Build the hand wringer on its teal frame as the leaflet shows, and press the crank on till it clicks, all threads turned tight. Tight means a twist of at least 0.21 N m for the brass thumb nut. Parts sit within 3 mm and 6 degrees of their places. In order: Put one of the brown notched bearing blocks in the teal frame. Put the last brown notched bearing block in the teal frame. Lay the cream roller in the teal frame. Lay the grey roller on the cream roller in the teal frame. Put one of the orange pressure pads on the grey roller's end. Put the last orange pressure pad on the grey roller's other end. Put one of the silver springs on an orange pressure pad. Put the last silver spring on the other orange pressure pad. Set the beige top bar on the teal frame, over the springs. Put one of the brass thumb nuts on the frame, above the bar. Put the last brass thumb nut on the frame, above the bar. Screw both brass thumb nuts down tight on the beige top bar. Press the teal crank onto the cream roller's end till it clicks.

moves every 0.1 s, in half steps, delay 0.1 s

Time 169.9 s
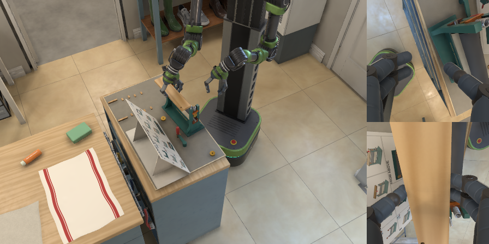C553 R479864574500600500582500557052t500466645i512534647m488534646e509849659 L535869580479596481403478495044t500531646i512470647m488470646e614860649

R555510540
R553510540
R544510534502500498500
R529508525
R519508514
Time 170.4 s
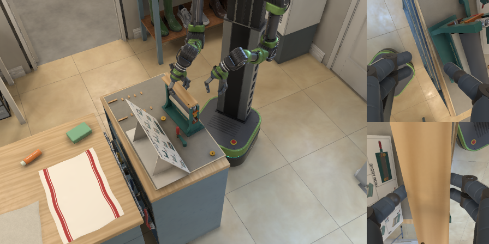C553 R489866581501600501582499557052t500466645i512534647m488534646e513852666 L535869580479596481403478495044t500531646i512470647m488470646e614860649

R509510508
R503512505
R502512502
R502510502
hold
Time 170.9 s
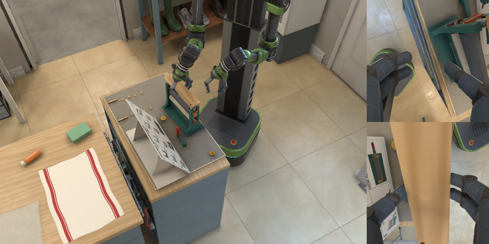C553 R491869583501600502582498557052t500466645i512534647m488534646e514853668 L535869580479596481403478495044t500531646i512470647m488470646e614860648

hold
hold
hold
R500508502
R500518502t500527493i500477494m500477494
R502526502
